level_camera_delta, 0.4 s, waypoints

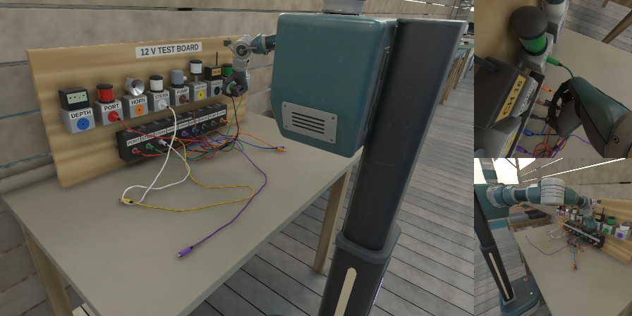R -32 354 1236, -59 80 -13, 56 51 65, 1, tips 19 35 106, 19 56 108, 7 46 61, -11 44 54, -22 43 50. Base. Camera 557, 2 46 89, 100 -5 0

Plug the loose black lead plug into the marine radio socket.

R498500502500500500499t501514492i503485490m500500501r500500501l501500500 B500500500
